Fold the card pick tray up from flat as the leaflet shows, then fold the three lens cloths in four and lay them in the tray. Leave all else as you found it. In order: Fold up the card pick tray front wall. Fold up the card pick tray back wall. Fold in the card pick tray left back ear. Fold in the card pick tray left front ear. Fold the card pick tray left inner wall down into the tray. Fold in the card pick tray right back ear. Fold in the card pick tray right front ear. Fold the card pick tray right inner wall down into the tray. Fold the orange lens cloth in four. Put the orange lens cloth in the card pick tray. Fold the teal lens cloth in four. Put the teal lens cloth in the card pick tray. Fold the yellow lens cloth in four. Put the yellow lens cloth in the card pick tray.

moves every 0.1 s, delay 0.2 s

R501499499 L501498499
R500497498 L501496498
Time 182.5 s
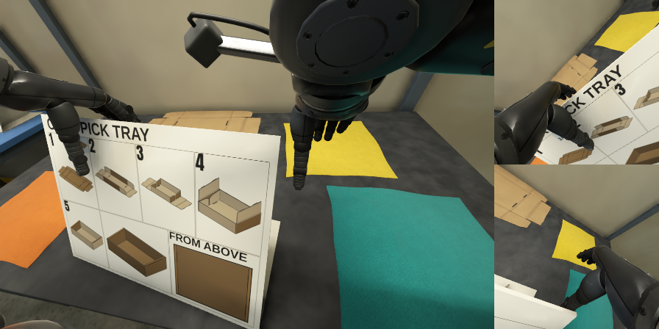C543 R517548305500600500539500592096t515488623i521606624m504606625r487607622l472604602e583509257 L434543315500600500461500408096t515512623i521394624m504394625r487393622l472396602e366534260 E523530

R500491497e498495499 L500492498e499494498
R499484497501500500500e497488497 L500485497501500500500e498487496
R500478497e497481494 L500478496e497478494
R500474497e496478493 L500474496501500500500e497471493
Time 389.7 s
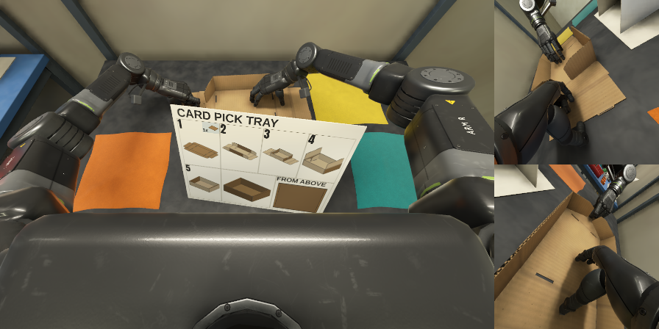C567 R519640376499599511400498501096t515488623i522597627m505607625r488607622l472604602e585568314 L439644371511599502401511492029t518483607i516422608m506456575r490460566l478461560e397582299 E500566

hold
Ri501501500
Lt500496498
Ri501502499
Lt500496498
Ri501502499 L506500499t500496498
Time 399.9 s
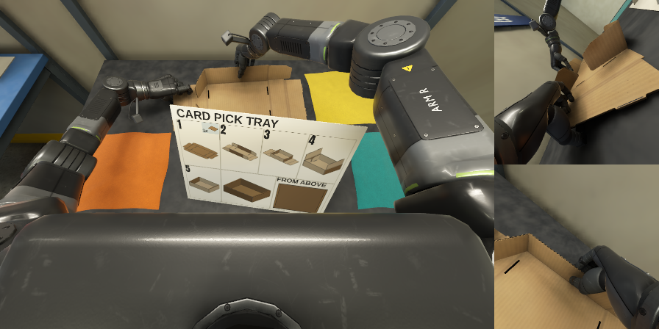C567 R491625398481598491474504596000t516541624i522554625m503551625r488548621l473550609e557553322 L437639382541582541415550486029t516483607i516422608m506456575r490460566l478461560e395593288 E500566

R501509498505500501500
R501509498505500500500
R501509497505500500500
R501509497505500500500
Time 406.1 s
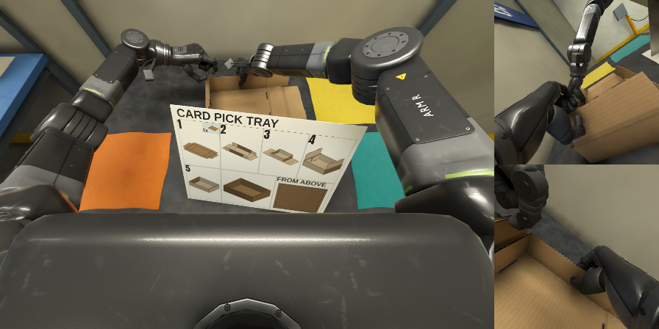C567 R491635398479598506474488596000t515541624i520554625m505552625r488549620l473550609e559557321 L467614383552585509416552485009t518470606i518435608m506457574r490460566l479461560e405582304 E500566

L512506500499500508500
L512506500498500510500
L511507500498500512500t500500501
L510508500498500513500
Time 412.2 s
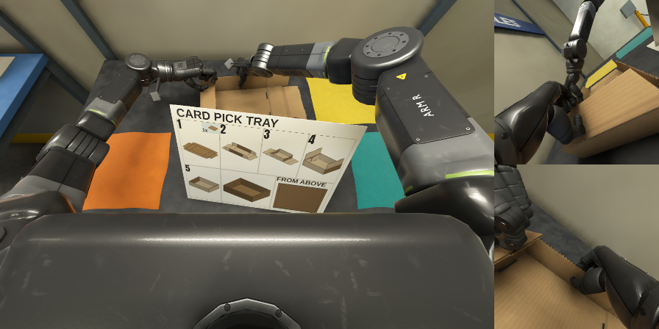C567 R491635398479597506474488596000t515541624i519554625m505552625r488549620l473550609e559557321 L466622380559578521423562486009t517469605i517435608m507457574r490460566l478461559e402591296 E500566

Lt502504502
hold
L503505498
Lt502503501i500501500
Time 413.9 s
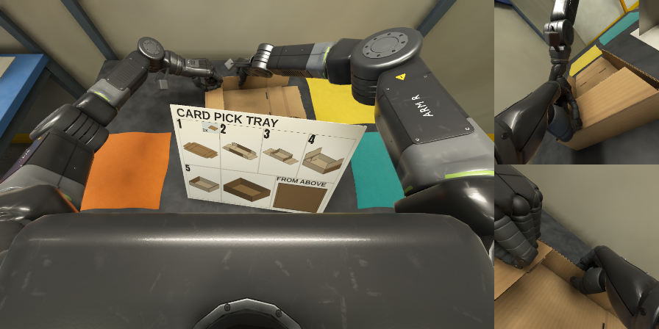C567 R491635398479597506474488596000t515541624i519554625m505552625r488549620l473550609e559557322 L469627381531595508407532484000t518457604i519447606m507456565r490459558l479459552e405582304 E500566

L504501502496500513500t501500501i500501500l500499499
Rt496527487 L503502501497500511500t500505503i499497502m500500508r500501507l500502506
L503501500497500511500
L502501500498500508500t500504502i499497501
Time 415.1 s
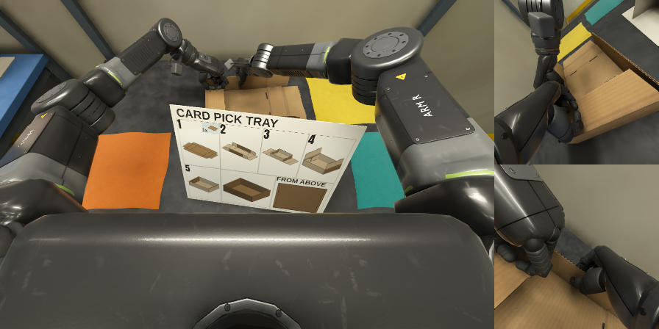C567 R491635398478597506474488596000t515541624i519554625m505552625r488549620l473550609e559557321 L469628382503600500401503483000t518462606i519444608m506456574r490460566l479461559e412574311 E500566

Lt499501501i499499501
L500500499500500503500
L501501499499500508500
L502501499498500513500
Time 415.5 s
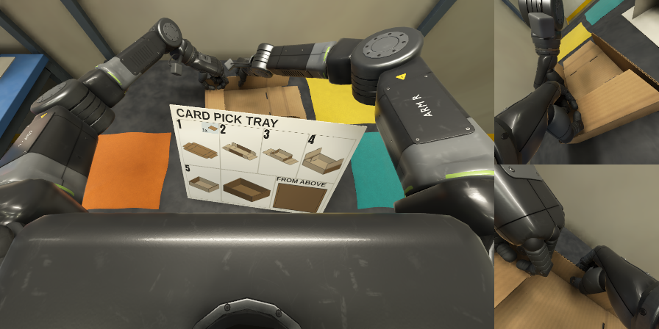C567 R491635398478597506474488596000t515541624i519554625m505552625r488549620l473550609e559557321 L469628382503600500401503483000t518463607i518443608m506456574r490460566l479461560e412574311 E500566

L502501499498500514500t500502500
L500501498498500514500i499497500
L498501498498500513500t500500499i499498500
L497501499498500510500t501503499i499494500
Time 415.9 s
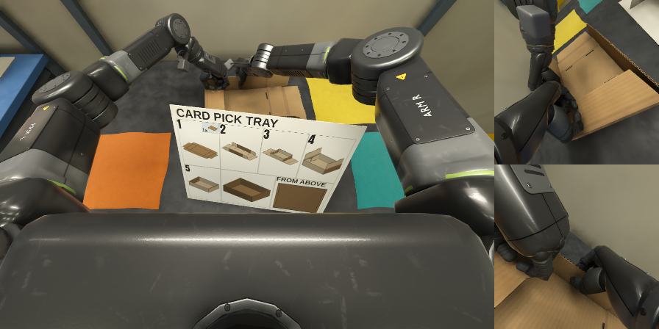C567 R490635397478597506474488596000t515541624i519554625m505551625r488549620l473550609e559557321 L469628381488599498402487483000t517464607i518443608m506456574r490460566l479461560e415571313 E500566

L496501499499500506500t500501500i499497501
L496501499500500502500t500505500i498492500
L496500499500500499500t500503500i499495501
L496499499500500498500t500506501i498491500
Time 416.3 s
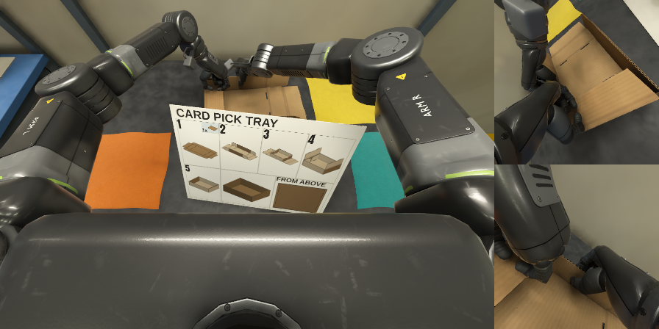C567 R490635397478597506474488596000t515541624i519554625m505551625r488549620l473550609e559557321 L467628381476597496404476483003t517466607i518439608m506456574r490460566l479461560e418568315 E500566

L497499499t500503500i499495501
L497499499501500499500t500506501i498491500
L498500499501500498500t500502500i499495501
L497499499t499505499i498491500
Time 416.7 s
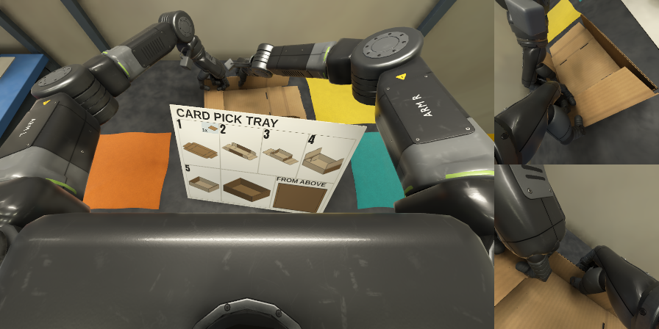C567 R491635398478597506474488596000t515541624i519554625m505551625r488549620l473550609e559557321 L466628381478597496404478483012t517471607i517432607m506456574r490460566l479461560e416568315 E500566

Rt497527487i500480491m499493497r501495497 Lt500502499i499495500
L497499499t499506500i498492500
L498500499500500499500t500504500i499495501
Ri499481490m501495497r500495497 L497500499500500498500t499506500i498493501
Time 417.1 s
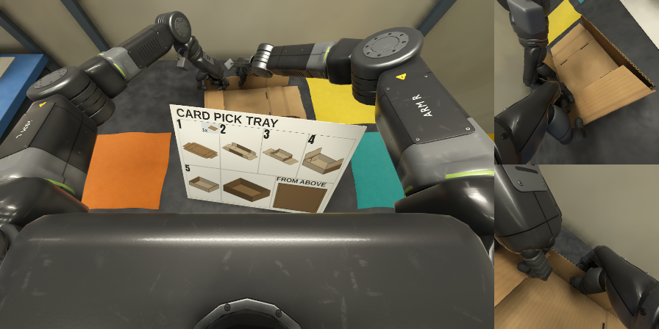C567 R491635398478597506474488596000t515541624i520554625m504551625r489549620l473550609e559557322 L465628380480598497404479483020t517476606i516425607m506456574r490460566l479461560e415569314 E500566

L497500500
Ri499482491 L497499500t499504501i498494501
Ri497484492 L497499499500500499500
L498500499i499497501
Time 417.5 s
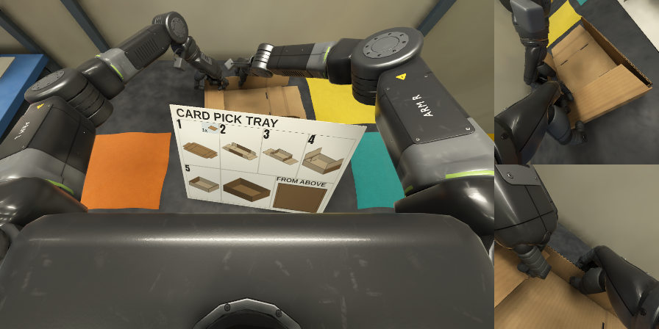C567 R491635398478597506474488596000t516541624i523554625m504551625r488548620l473550609e559557321 L464628380482598497403481483029t516482606i516420607m506456574r490460566l479461560e413569313 E500566

Ri499480490m500494497 L499500500500500499500t500501500i499499501
Ri497484492 L501502499501500496500i499501501
L500505498502500491500i499502501
L500508497502500487500i500502500
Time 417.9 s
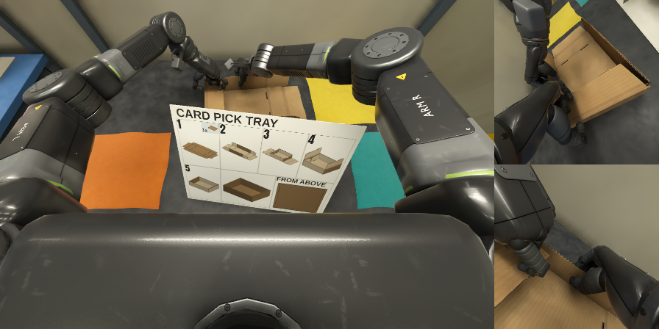C567 R491635398478597506474488596000t516541624i523554625m504551625r488549620l473550609e559557321 L463628380483599497403483484032t516484607i515417608m506456574r490460566l479461560e412569313 E500566

L499509496502500487500i500502500
Ri497483492m501495498 L500509496502500488500i500503500
L500509497502500489500
Ri498481491 L500507497501500492500i500503501
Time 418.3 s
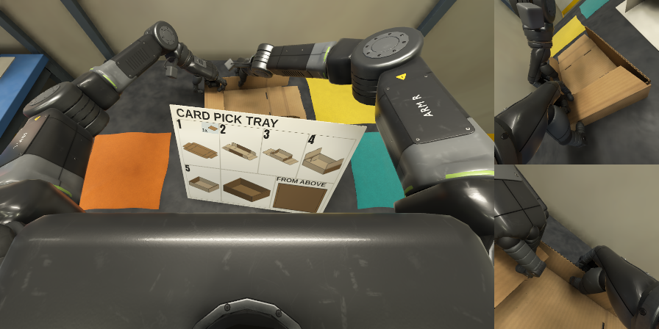C567 R491635397479597506474488596000t516541624i522554625m504551625r488549620l473550609e559557321 L463630379499600500401499483031t516484607i516420607m506456574r490460566l479461560e409574310 E500566

Ri501479490m500494497 L500504498501500496500
Li500502500
Ri498482492 L501501499500500500500i500502500
L500501499e499497501
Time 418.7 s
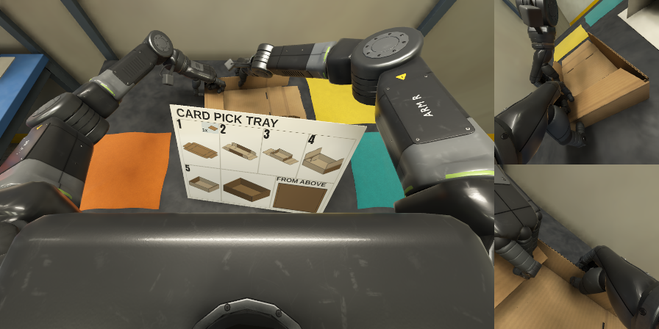C567 R491635397479597506474488596000t515541624i521554625m504551625r488549620l473550609e559557322 L464632379509600502402509483030t516484607i516421608m506456574r490460566l479461560e407578307 E500566

Ri499481491r501496498 Li500502500
hold
hold
Ri500479489 L500503500500502502500i500501500
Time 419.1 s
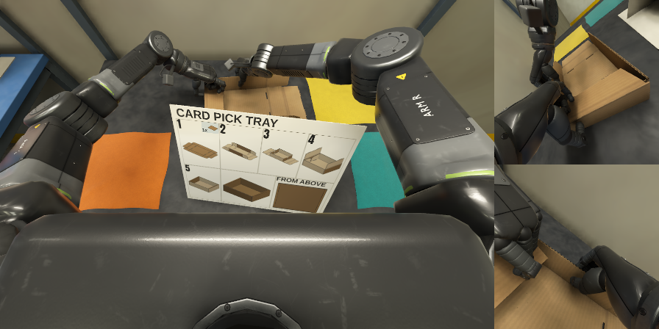C567 R490635397478597506474488596000t515541624i519554625m503551625r488549620l473550609e559557322 L464632379509600502402509483030t516484607i516422608m506456574r490460566l479461560e406577307 E500566

L501505500500504503500t500497500i500504499m500500499r500500499l500500499
L501507500499504503500t501491499i502509498m500500497r500500497l500500498
Ri498483492 L500507500499502503500t501490498i502510497l501500497
L499507499499500503500t501484496i502515496m500500497r500500497
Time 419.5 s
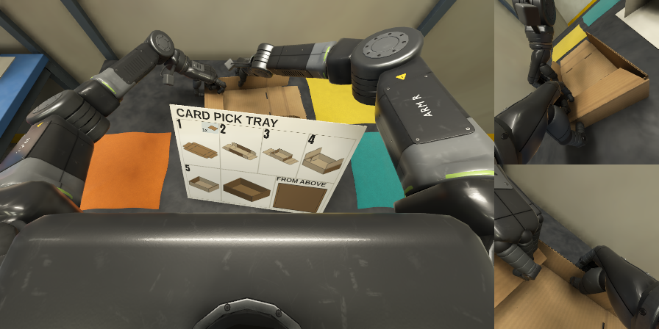C567 R491635398478597506474488596000t515541624i522554625m503551625r488549620l473550609e559557322 L464633379507600501401507486028t516483607i516423607m506456574r490460565l478461559e407577308 E500566

L499506499500500503500t501486497m500500497r500500497l501499497
Ri499481491 L500506499500500503500t501489497i501509499m500500497r500500497
L500506499500500503500t502487497i501507500m500500497r500500497l500500498
Ri499480490 L500506499499500503500t502485496i501508499m500500497r500500497l500500498
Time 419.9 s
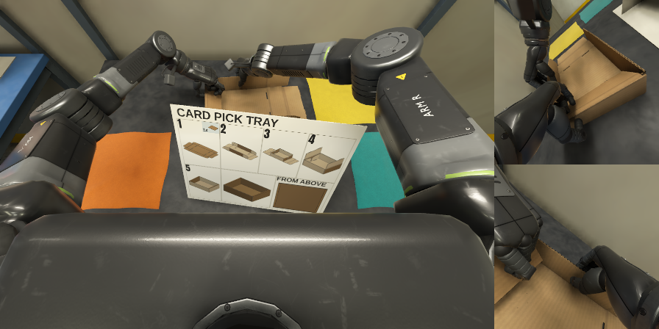C567 R491635398479598506474488596000t515541624i520554625m503551625r488549620l473550609e559557322 L463635380504600501401504486017t516477605i518434604m506456570r490460561l479460555e409577309 E500566

L499506499499500503500t502484496i501509498m500500497r500499498
L499506499i501509497m500500497r500499498l500499498
Ri498482491 L499507499t502485496m500500498
R501505500 L498507499t501486496r499499498
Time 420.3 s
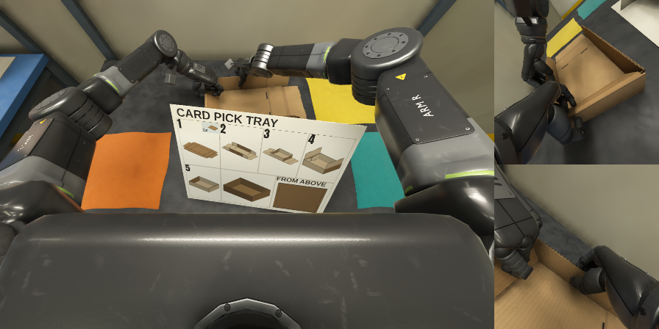C567 R491635398479597506474488596000t515541624i522554625m503551625r488549620l473550609e559557322 L462635380500600500401500486013t517474605i518437605m506454567r491459558l479460553e409576309 E500566

Lm500501499l500499499
Ri502478489 L498507498t501486495i501507497
Ri502477488 Lt501488496r500499499l500499499
Lm500502499
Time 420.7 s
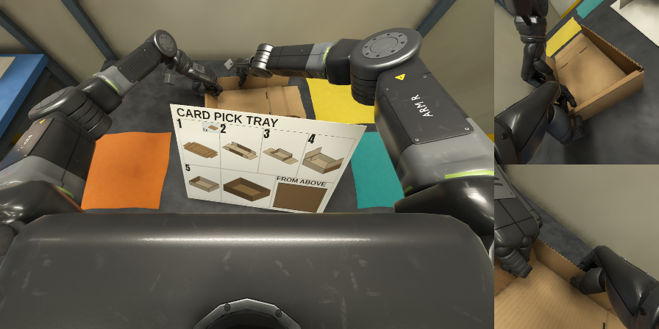C567 R490635398478597506473488596000t514541624i517554625m503552625r488549620l473550609e559557322 L462635380500600501401500486011t517471605i518438605m506452566r490458557l478459552e409576310 E500566

Ri499480490 Lt501490496i501506497r500499499
Ri498482491 Lt501492497i501505498
Lt501493497i501504499
Li500503499
Lt500495498i500502499
hold
L499507499499500502500t500496498i500501500
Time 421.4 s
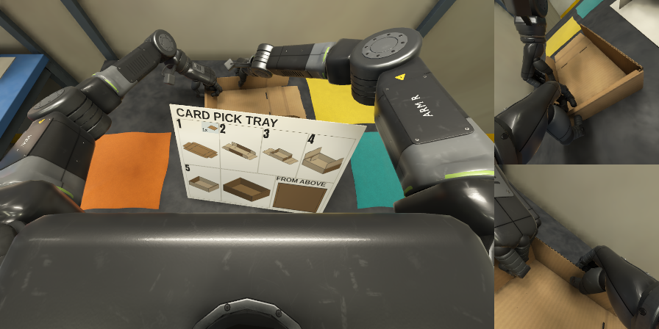C567 R491635398479597506474488596000t515541624i521554625m503551625r488549620l473550609e558557322 L461635380499600501401499486011t518470606i518438605m506451566r490457556l478458551e409576309 E500566

L499506499498500506500t500495498i500502500
L499505499497500510500t501490495i501507497m500502500
L499504499497499512500t502487494i502510496m500502500
L498504498497499512500t501485493i502512495m500502499
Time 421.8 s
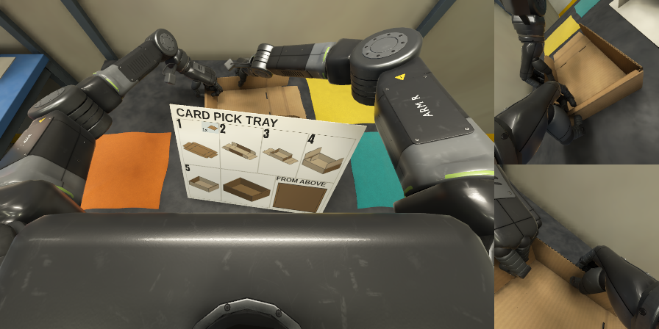C567 R491635398479597506474488596000t515541624i521554625m503551625r488549620l473550609e558557322 L461635380496600500401496487010t517470606i518437605m506452565r490457556l478458551e410575310 E500566

L498503498498500511500t502482492i502514495
R502504500 L497502498498500509500
Lt502481491m500501499
L496503498m500501498
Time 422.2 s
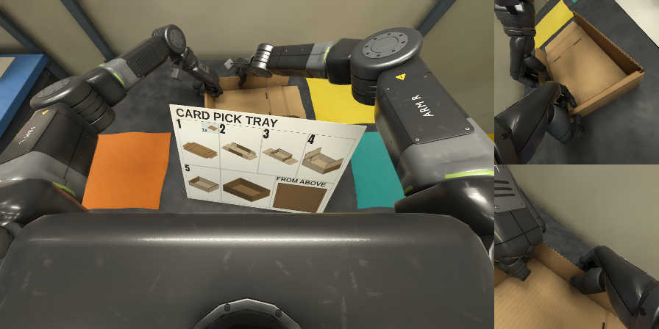C567 R490635398478597506474488596000t515541624i521554625m503551625r488549620l473550609e558557322 L460635379481598497403481487008t517469606i518439604m506453564r490457556l478458551e413572312 E500566

L495503498t503481489
hold
hold
hold
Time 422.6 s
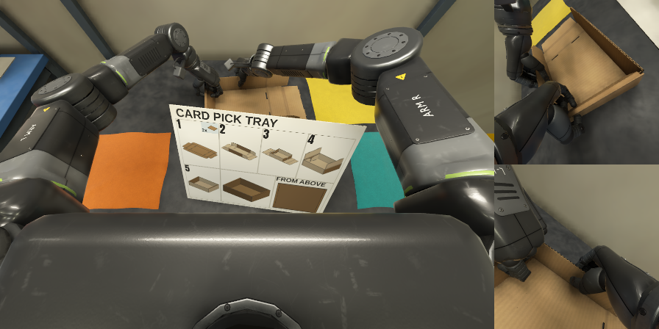C567 R490635397478597506474488596000t515541624i521554625m503551625r488549620l473550609e558557321 L460635379478597496403477487007t517468607i518438605m506455563r490457556l478458551e414571313 E500566

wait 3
L495503499500499502500t503479487i503518493
L495502499t503478486i503518492
L495501499501499500500
L496500498501499497500i502519491
L496500498501499495500
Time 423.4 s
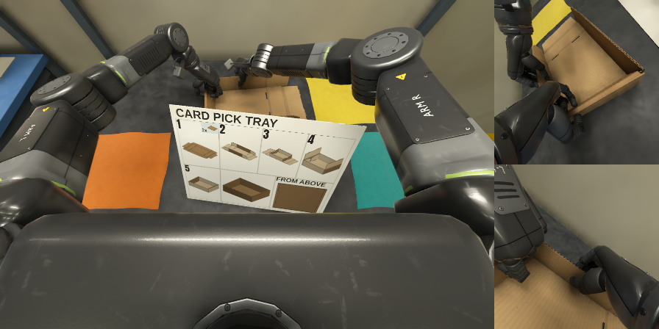C567 R490635397478597506474488596000t515541624i521554625m503551625r488549620l473550609e558557321 L460635379477597497404477487006t518467607i520438605m506455562r490457556l478458551e413571313 E500566

L496500498500500494500
L496499499500500494500
L497499499501500493500
L497499499501500493500
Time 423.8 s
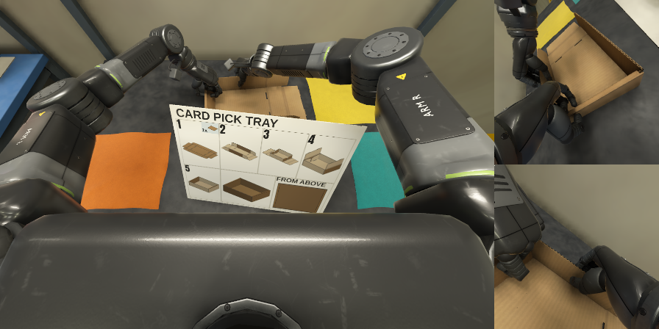C567 R490635397478597506474488596000t515541624i521554625m503551625r488549620l473550609e559557321 L460635379485599498402485486005t518466606i519437606m506455562r490457556l478458551e411573311 E500566

Rt496527487i498481491r501497498 L497499499501500494500
L498499499500499496500i503520488
hold
hold
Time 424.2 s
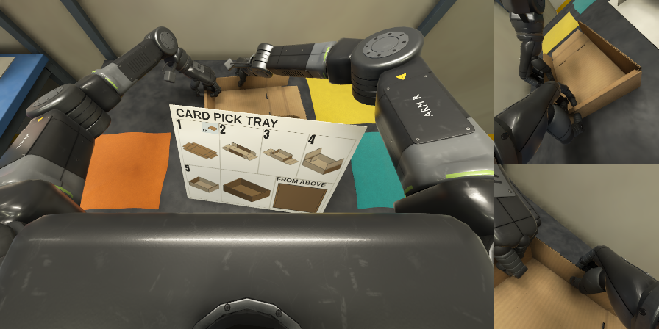C567 R490635397478597506474488596000t515541624i521554625m503551625r488549620l473550609e559557321 L460634379495600499401494486005t518466606i519437607m506455562r490457556l478458551e409575309 E500566

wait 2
R501501499t497514495i499490496m501497499r500499499
R502502499t499500500i500499500m500499500r500499500
Rt500499500i500501500m500501500r500501500l500501500
Ri500499500m500500499r500499500
R501501499i500500499m500501499r500501500
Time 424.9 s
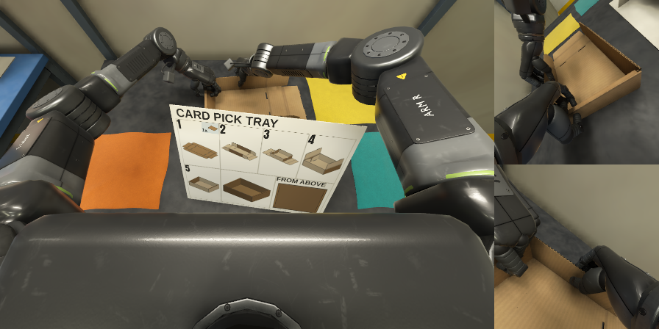C567 R490635397479598506474488596000t516540624i522555625m504552625r488550620l473550609e559557321 L460634379496600499401496486005t517466606i518437607m506455562r490457556l478458551e409575309 E500566

R501499499t499500500i500501500m500501500r500502500l500502500 Lt504481488i504521487
Rt499493499i500507499m500510500r500508500l499507500
Rt499485499i500514499m500514500r500514501l499515501
Rt499487500i499512500r500513501
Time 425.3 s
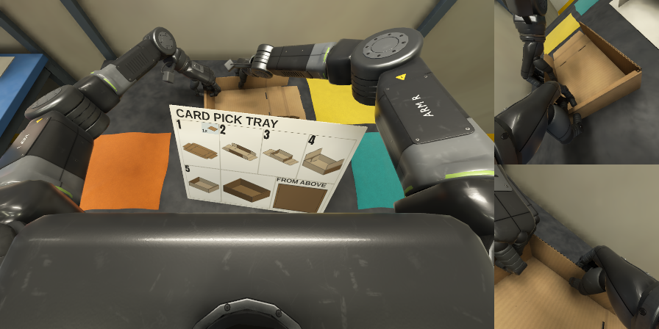C567 R491635397479598506474489596001t516539624i522556625m504553625r488551620l473551608e559557321 L460634379496600499401495486005t517466606i518437607m506455562r490457556l478458551e408575308 E500566

Rt500493501i499506501r499510501l500509500
Ri500500501l501506500
Ri500498500
R501498499t500501500l500503500
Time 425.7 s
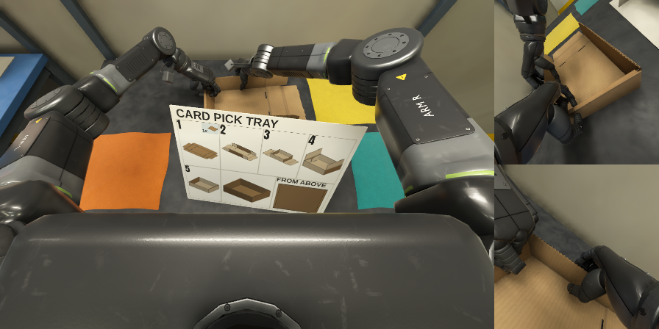C567 R491635397479598506474489596028t515525624i521569625m504567625r488565621l472565609e559557321 L460634379496600499401495486005t517466606i519438607m506455562r490457556l478458551e408575308 E500566

hold
hold
hold
R500486499t500498500i500503500m500503501r500503500l500503500
R500473499t500492500i500508500m500508501r500509500l500508500
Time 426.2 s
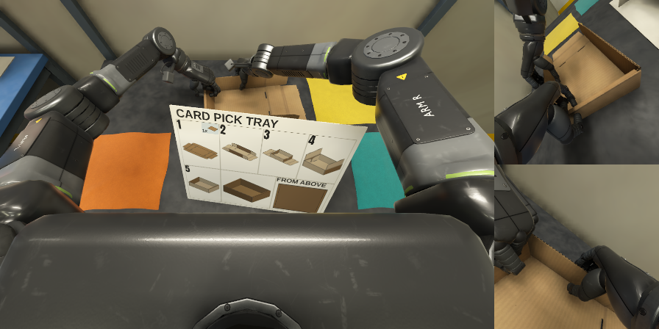C567 R491635397479598506474489596026t515526625i521567625m504567625r487567621l472570609e559557321 L460634379496600499401495486005t518466606i519438607m506455562r490457556l478458551e408575308 E500566

R501464499t500490500i500510500m500510500r500510500l500510500
R501467497500499500500i500507500l500507500
R503477494499493499500e508484500
R504488490499486497500
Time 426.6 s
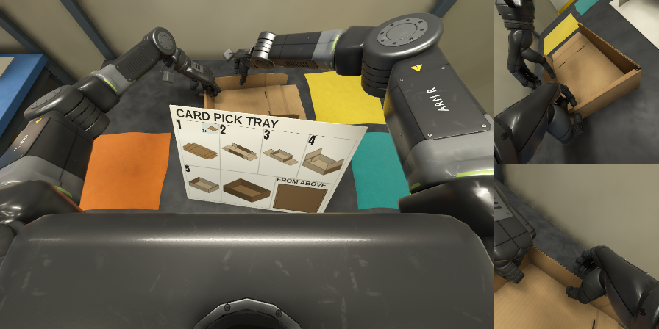C567 R491626397479598506474488596042t515518625i521576625m504576625r487576621l472578609e561553321 L460634378496600499401495486005t518466606i519438607m506455562r490457556l478458551e408575308 E500566

R505496488499481496500
R504497488499480496500
R505496488499480496500
R505496487500480496500
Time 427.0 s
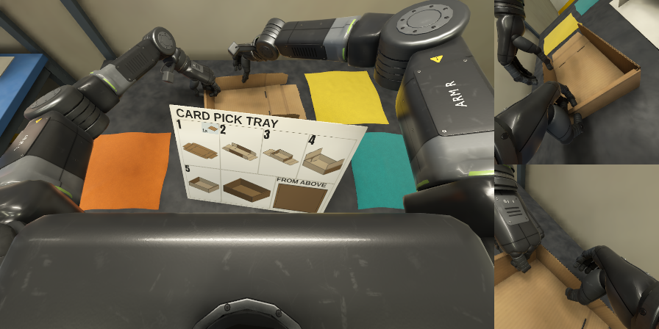C567 R492621394482598501456491590046t515516625i521577625m504578625r487578621l473580609e565548321 L460634379496600499401495486005t518466606i519438607m506455562r490457556l478458551e408575308 E500566

R505496487500480496500
R504497487499480496500
R504496488499480497500
R504497487499480497500
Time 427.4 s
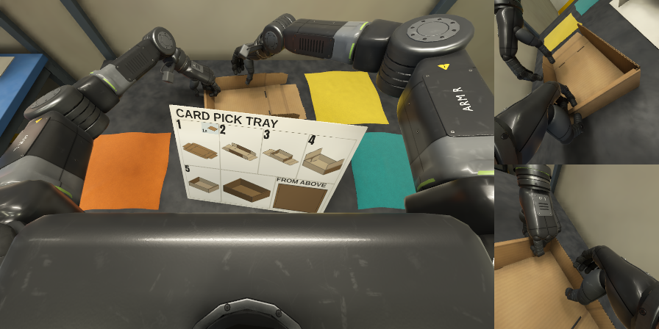C567 R494620389488599497434494575046t515516625i521577625m504578625r487578621l473580609e569552320 L460634378496600499401495486005t518466606i519438607m506455562r490457556l478458551e408575308 E500566

R505497488500480496500e498506500
R504497487500480496500e497503500
R500497482503481497500 Lt504481489i504520486
R495498477506482499500
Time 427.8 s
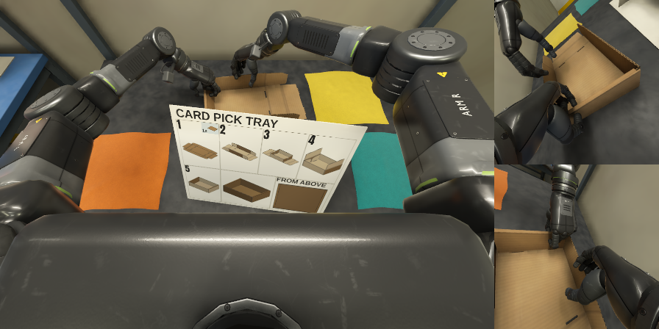C567 R495620385494600493417499556046t515516625i521577625m504578625r487578621l473580609e570556320 L460634378496600499401495486005t518466606i519438607m506455562r490457556l478458551e408575308 E500566

R493499474508482500500
R493499474508482501500
R493500473508482500500 Lt502479487i504518489
R492499473508482500500
